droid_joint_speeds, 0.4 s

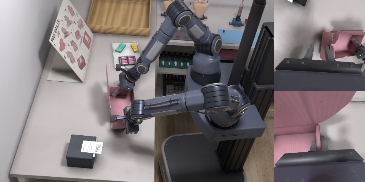R joints -41 53 -33 111 40 -10 -20, 546 -93 20, 60 -1 -80, -2 -100 0, 9. L joints 26 37 29 95 -19 44 10, 525 184 85, 16 -39 -91, 0 -92 40, 35. Torso joints 473. Base. Camera 704 1253 1393, -14 -69 -71, -99 15 5

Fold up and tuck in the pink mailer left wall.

[0.00, 0.00, 0.00, 0.00, 0.00, 0.00, 0.00, 0.93, 0.36, 0.20, 0.39, 0.20, 0.40, -0.56, -0.29, 0.50, 0.000, 0.000, 0.000, 0.000]
